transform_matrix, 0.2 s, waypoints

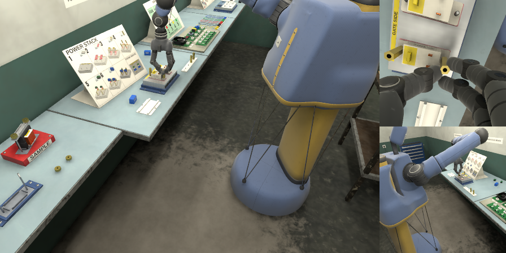R 740 -91 926, -1 0 -100, -97 26 1, 0, tips 0 -12 176, 15 15 178, -15 4 175. Base. Camera 751 1184 1579, -10 -77 -63, -99 11 3
matrix: -0.261 -0.965 -0.008 0.740 -0.965 0.261 -0.001 -0.091 0.003 0.008 -1.000 0.926; gripper: 0.000; thumb: 0.000 -0.012 0.176; index: 0.015 0.015 0.178; middle: -0.015 0.004 0.175
base: 0.000 0.000 0.000

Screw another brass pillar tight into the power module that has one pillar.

matrix: -0.651 -0.759 -0.009 0.743 -0.759 0.651 0.003 -0.093 0.003 0.009 -1.000 0.924; thumb: 0.000 -0.004 0.173; index: 0.015 0.003 0.174; middle: -0.015 0.003 0.175
